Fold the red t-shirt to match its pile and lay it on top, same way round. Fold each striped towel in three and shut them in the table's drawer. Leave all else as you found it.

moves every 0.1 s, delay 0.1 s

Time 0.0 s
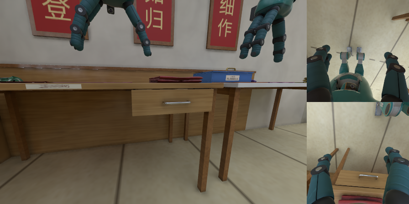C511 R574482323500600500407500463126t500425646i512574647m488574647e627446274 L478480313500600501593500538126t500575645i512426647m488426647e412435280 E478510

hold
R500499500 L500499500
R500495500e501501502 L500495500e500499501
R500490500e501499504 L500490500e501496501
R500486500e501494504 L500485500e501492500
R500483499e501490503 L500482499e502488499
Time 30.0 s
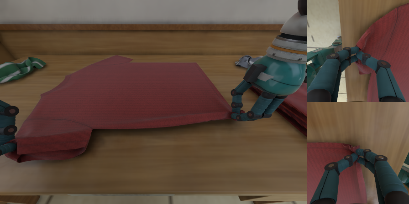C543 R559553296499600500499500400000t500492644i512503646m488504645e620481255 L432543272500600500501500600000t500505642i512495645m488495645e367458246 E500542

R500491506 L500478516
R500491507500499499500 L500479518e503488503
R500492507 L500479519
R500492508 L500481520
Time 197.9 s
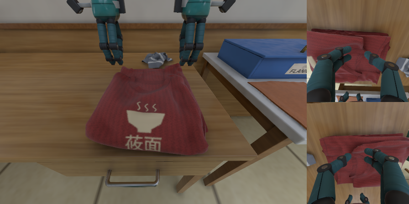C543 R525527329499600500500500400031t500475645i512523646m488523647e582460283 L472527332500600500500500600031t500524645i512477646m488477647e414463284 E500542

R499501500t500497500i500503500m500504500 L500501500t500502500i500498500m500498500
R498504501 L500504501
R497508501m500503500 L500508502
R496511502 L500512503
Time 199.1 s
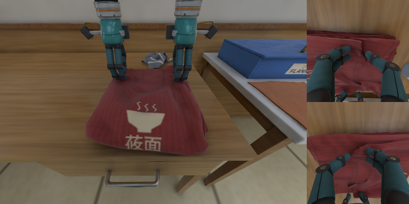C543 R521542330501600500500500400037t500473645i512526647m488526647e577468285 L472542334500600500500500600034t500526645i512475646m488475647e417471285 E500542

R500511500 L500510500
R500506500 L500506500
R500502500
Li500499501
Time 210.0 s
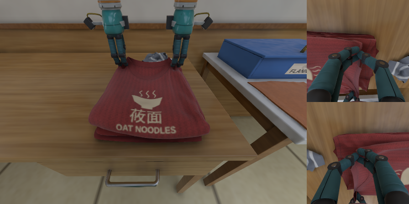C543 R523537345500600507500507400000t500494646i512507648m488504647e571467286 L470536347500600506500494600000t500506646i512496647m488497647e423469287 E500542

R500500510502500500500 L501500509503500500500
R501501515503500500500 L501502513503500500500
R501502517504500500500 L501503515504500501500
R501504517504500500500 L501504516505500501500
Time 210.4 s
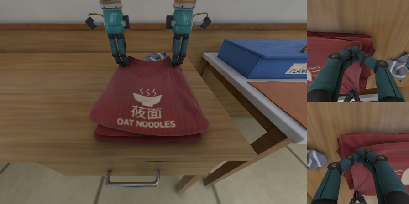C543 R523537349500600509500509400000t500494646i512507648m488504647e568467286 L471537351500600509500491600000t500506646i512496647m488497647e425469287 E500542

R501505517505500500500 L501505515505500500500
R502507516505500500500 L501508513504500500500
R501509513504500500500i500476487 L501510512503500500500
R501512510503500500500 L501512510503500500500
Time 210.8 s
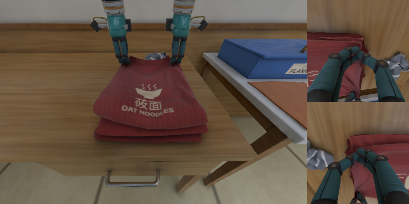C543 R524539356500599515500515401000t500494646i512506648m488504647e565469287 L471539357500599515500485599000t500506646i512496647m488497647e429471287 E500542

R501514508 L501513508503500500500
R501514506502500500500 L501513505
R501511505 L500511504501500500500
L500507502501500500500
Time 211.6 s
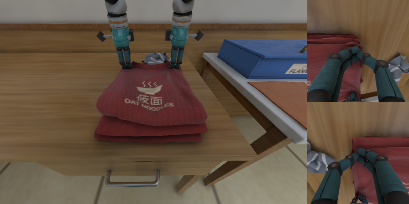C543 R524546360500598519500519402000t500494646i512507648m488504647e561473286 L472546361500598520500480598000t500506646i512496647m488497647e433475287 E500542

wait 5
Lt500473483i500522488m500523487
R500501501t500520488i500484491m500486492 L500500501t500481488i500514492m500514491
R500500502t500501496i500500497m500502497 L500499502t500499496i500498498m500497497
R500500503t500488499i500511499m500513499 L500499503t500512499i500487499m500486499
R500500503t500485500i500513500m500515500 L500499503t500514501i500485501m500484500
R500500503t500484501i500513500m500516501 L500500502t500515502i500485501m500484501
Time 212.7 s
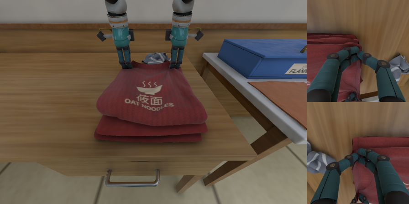C543 R525546361500598519500519402000t500492644i512509646m488507645e560474286 L472545362500598519500481598000t500508644i512493645m488493645e433475287 E500542

Rt500493501i500511500m500508501 L500499502t500507501i500493501m500493501
R499500501t500499500m500502500 Lt500502500i500496500
Lt500499500
Rm500499500 Lm500501500
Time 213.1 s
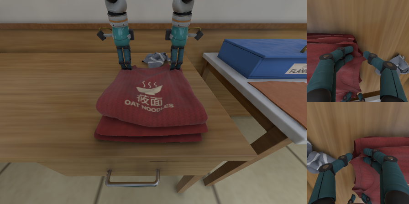C543 R525546362500598519500519402025t500478646i512521646m488520646e559474286 L472545362500598519500481598024t500521646i512481646m488480647e434475287 E500542

Ri500502501 Li500499501
Ri500501501
R501499500i500500501 L500500500
R501494501i500499501 L500495501
R500488502501500501500i500499501 L500488502i500500501
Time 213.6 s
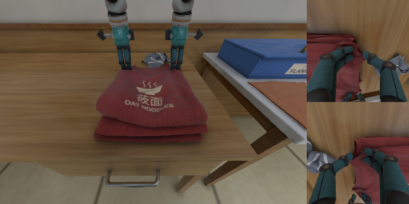C543 R525546362500598519500519402024t500479645i512522646m488519646e559474286 L472545362500598519500481598023t500520646i512480647m488481647e434475287 E500542

R500483502i500498500 L500483503i500501500
R500481501i500497500 L500481502
R500481501 L499480500500500499500
R501480500 L499480499
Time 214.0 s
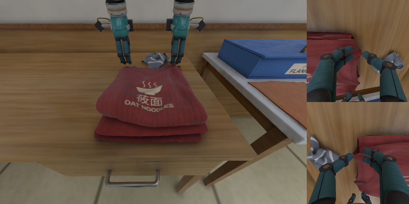C543 R524538363499598520500520402023t500479645i512520647m488519646e560470287 L472538363500598520500480598023t500520646i512480647m488481647e434471288 E500542

R502479494499500500500 L498480493498500500500
R502479487497500500500 L498479486496500500500
R503479479495500500500 L497480478496500500500
R503480473495500500500 L496481472496500500500
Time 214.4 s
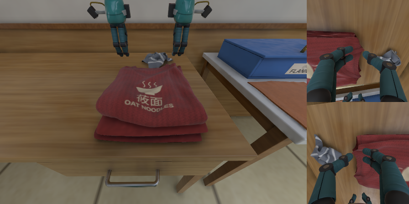C543 R525529359499598518500518402022t500479645i512519647m488519646e564465287 L471529359501599517500483599022t500520646i512481647m488481647e430466288 E500542

R504483469495500499500 L496484469495500500500
R503487467495500499500 L498487468495500500500
R502491469495500500500 L499491469495500500500
R502494470495500500500 L500494471495500500500
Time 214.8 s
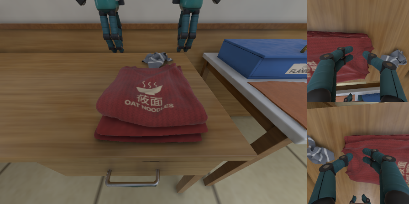C543 R526522346500599511500511401022t500479645i512519647m488519646e575459285 L470522346500599511500489599022t500520646i512481647m488481647e419462286 E500542

R501496471495500500500 L500496472495500500500
R501497472496500500500 L500497472496500500500
R501497474496500500500 L500497474496500500500
R501498475496500500500 L500497476496500500500
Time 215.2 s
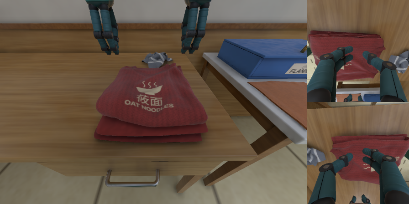C543 R526520333500600506500506400022t500479645i512519647m488519646e582457283 L469521333500600505500495600022t500520646i512481647m488481647e412460284 E500542

R501499477497500500500 L500498477497500500500
R501499479497500500500e508495496 L500499479497500500500
R500499482 L501499483
R500500486498500500500 L500500487498500500500
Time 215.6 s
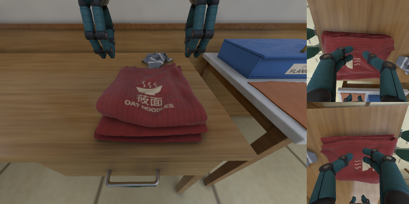C543 R526520324499600502500502400022t500479645i512519647m488519646e587455281 L469520324500600501500499600022t500520646i512481647m488481647e407459282 E500542

R501502492 L500501492
hold
hold
L500500500
hold
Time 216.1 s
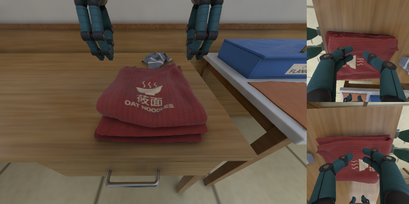C543 R526520321499600500500500400022t500479645i512519647m488519646e588455280 L469520321500600500500500600022t500520646i512481647m488481647e406459281 E500542

hold
R499500500
hold
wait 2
R500500499500497500500t500492500i500509500m500509500 L500500498500503500500t500508500i500492500m500492500
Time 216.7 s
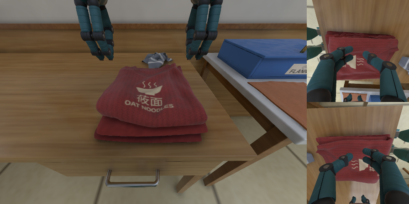C543 R526520321499600500500500400022t500479645i512519647m488519646e588455280 L469520321500600499500501600022t500520646i512481647m488481647e406459281 E500542

R500500497500494500500t500483500i500517500m500517500 L501500496500506500500t500516500i500484500m500483500
R500500495500492500500t500482500i500518499m500518500 L501500495500508500500t500518500i500482500m500482500
R500500494500491500500t500488500 L501500495500509500500
R499501493500490500500 L501501494500510500500
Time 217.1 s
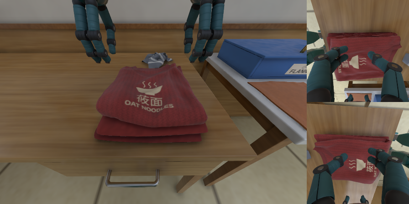C543 R526520319499600500509500400053t500464646i512534647m488534647e588455280 L470520319500600500509500600052t500535646i512466647m488466647e406459281 E500542

R499501492500488500500i500502500 L501501493500511500500
R499501492500487500500 L501501492500513500500
R499501491500487500500 L501501492500514499500
R499502490500486500500 L502502492500514499500
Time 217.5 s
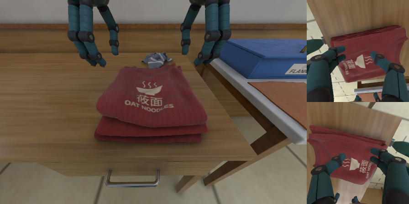C543 R525520316499600500526500404059t500461646i512538646m488538646e589455280 L470520316500600500527500596060t500539646i512462647m488462647e405459281 E500542

R498502490500484500500 L503502491500515500500
R497503490499484500500 L503502490500516500500
R497503489499483500500 L503503490500517500500
R497504488500482500500 L503504491500518500500
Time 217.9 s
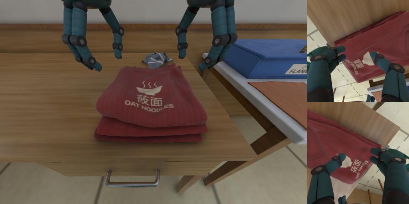C543 R524522312500600500548500412060t500461646i512538646m488538646e590456279 L471521312500600500548500588060t500539646i512462647m488462647e404460280 E500542

R497504488500482500500 L503504490500518500500
R497505488500482500500 L504505489500518500500e499499500
R496505489500481500500 L504505489500518500500
R496505488500481500500 L504505490500519500500
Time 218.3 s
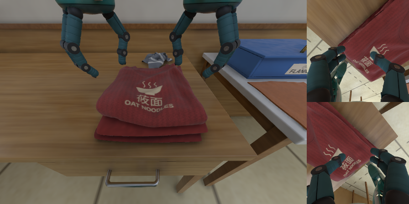C543 R523523307500600500570500429060t500461646i512538646m488538646e591457279 L473523308500600500570500572060t500539646i512462647m488462647e403460280 E500542

R495505488500482500500 L504505490500519499500
R495506488500482500500 L504506490500518499500
R496507488500482500500e498500501 L504506490500518500500
R496506489500482500500 L505507491500518500500
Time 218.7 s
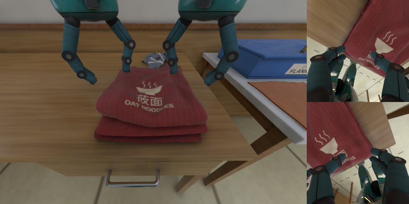C543 R520526302500600500587500451060t500461646i512538646m488538646e591458280 L474526304501600500587500550060t500539646i512462647m488462647e403461280 E500542

R496506489500483500500 L505507491500517500500
R495508489499484500500 L505507491500516500500
R494509489499484500500 L505508491500516500500
R494510490500485500500 L505510492500515500500
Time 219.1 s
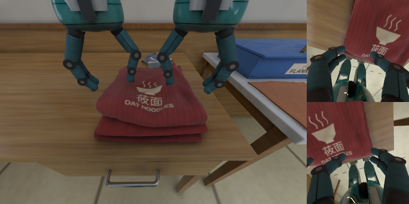C543 R518529297500600500597500474060t500461646i512538646m488538646e590459280 L477529300500600500597500526060t500539646i512462647m488462647e404463281 E500542

R494512490500486500500 L506512493500514500500
R495513492500487500500 L505513494500512500500
R497514494500489500500 L503514495500511499500
R498517495500493501500 L502516495500508499500
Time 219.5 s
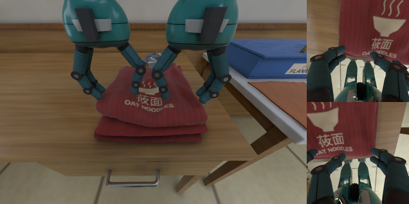C543 R516534293500600500600500495060t500461646i512538646m488538646e587462281 L479534297500600500600500506060t500539646i512462647m488462647e406466281 E500542

R499520496500496501500 L501519496500505500500
R500521498 L500521498
R501521499 L500520499
R500513499 L500513499
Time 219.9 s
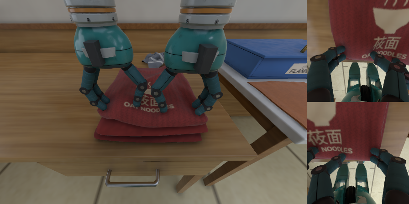C543 R516543292500600500600500500060t500461646i512538646m488538646e587467281 L479542295500600500600500499060t500539646i512462647m488462647e407470281 E500542

L500505499
R500500500
hold
Li500500499
R500501500 L500501500
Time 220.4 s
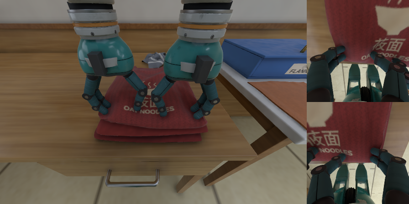C543 R516545291500600500600500500059t500461646i512538646m488538646e587469281 L479544295500600500600500500060t500539646i512462647m488462647e407472281 E500542

R500502500
R500502500 L500502500
R500502500
hold
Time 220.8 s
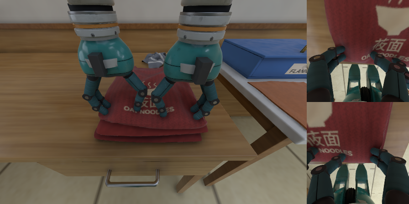C543 R516545291500600500600500500059t500461646i512538646m488538646e587469281 L479545295500600500600500500060t500539646i512462646m488462647e407473281 E500542

L500501500i500500501
R500501500i500501501m500500501
L500502500i500501501
R500502500
hold
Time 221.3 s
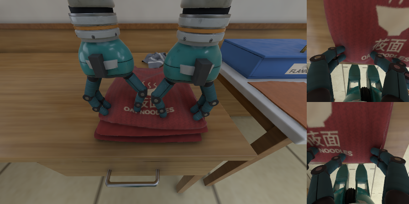C543 R516546291500600500600500500060t500461646i512538647m488538647e587469281 L479545295500600500600500500060t500539646i512462647m488462647e407473281 E500542

L500501500
hold
Rt500499500i500500499
L500501500
Rm500500499 Lm500499500
hold
R500499501 L500499501
R500492501 L500492501
R500482501 L500483501
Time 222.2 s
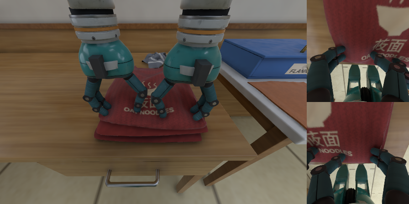C543 R516546291500600500600500500060t500461646i512538646m488538646e587469281 L479545295500600500600500500060t500539646i512462647m488462647e407473281 E500542

R500473502 L499474503501500500500
R500468504 L497469505
R502466509502500499500 L493466508502500500500
R503467514504500499500 L490467511504500500500
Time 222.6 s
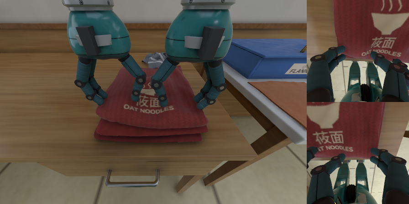C543 R516535293500600500600500500060t500461646i512538646m488538646e588463281 L478535296500600501600500500060t500539646i512462647m488462647e405467281 E500542

R505470520504500500500 L486470514504500500500i500499500
R506473524504500500500 L484474516504500500500
R506479523503499500500 L485479517503500500500
R505484520502500500500 L487484514502500500500
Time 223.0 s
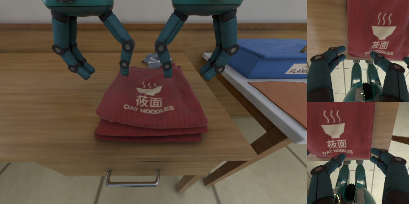C543 R518522301500600506600500500060t500461646i512538646m488538646e589456280 L473522302501600507600499500060t500539646i512462647m488462647e400459279 E500542

R503492512501500500500 L492491508
R501497504501500500500
hold
R500500500
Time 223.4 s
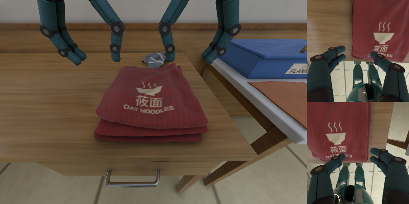C543 R519518306500600508600500500060t500461646i512538646m488538646e590454280 L469517306501600508600499500060t500539646i512462647m488462647e398457277 E500542

hold
B501503500
B503507500
B505512500
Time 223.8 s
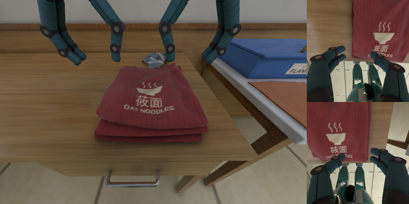C543 R519518306500600509600500500060t500461646i512538646m488538646e590454280 L469517306500600508600500500060t500539646i512462647m488462647e398457277 E500542

B507517501
B509522501
B511526500
B512530500
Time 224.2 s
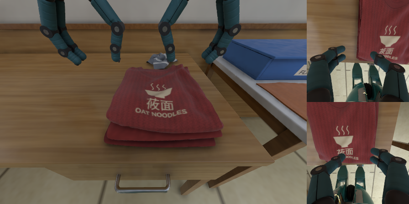C543 R519518306500600509600500500060t500461646i512538646m488538646e591454279 L469517306500600508600500500060t500539646i512462647m488462647e399457277 E500542

B513533501
B514535501
B515536501
B515537501
